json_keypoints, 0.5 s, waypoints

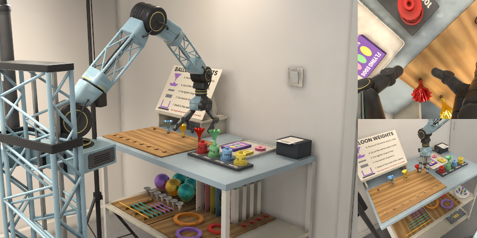R 743 -147 91, -1 0 -100, -45 89 0, 62, tips 0 -44 169, 30 125 157, 0 42 171, -30 125 157. Camera -1036 -1296 584, 79 57 -20, 58 -81 -1
{"arm": {"points": [743.5, -147.3, 210.5, 761.4, -183.6, 90.3, 724.2, -110.5, 90.7], "thumb": [0.0, -43.5, 168.8], "index": [30.3, 124.5, 156.9], "middle": [0.0, 41.8, 171.0], "ring": [-30.3, 124.9, 156.8]}}

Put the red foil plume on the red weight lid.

{"arm": {"points": [775.9, -108.1, 169.1, 794.1, -145.3, 49.3, 757.2, -72.1, 49.0], "thumb": [0.0, -43.4, 168.5], "index": [30.3, 123.1, 158.5], "middle": [0.0, 41.0, 170.4], "ring": [-30.3, 125.4, 155.9]}}
